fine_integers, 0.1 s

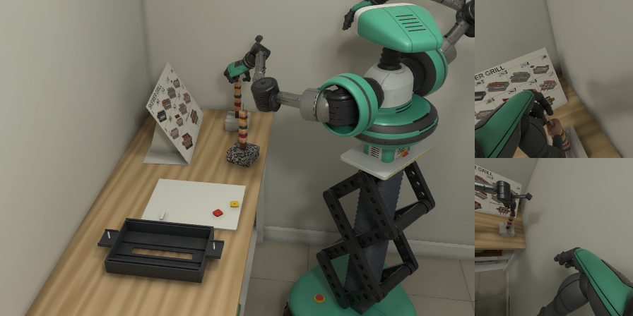R 331 -239 476, 0 0 -100, 100 0 0, 96, tips 15 -12 123, 21 106 124, 4 106 125, -13 107 122, -28 104 102. L 701 57 226, 24 -28 -93, -77 -64 -1, 23, tips 15 -18 109, 17 -70 108, 6 -43 74, -10 -40 66, -22 -39 60. Base. Camera -817 1378 1182, 63 -54 -56, -66 -75 -1
33082,-23860,47610,-22181,-22209,-45,9600,1496,-1203,12307,2111,10565,12424,395,10633,12532,-1255,10669,12163,-2816,10436,10223,70124,5719,22618,26631,-12492,5179,2315,1481,-1838,10940,1697,-6974,10833,619,-4333,7406,-995,-4001,6644,-2164,-3896,5983,0,0,0

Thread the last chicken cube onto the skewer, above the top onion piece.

33061,-23870,47586,-22184,-22210,-46,9600,1492,-1200,12307,2113,10562,12425,393,10631,12533,-1256,10666,12164,-2816,10434,10224,70110,5718,22650,26632,-12486,5197,1510,1676,-2547,10654,1733,-6786,10772,641,-4348,7333,-998,-4014,6649,-2134,-3880,6031,-10,-3,-1
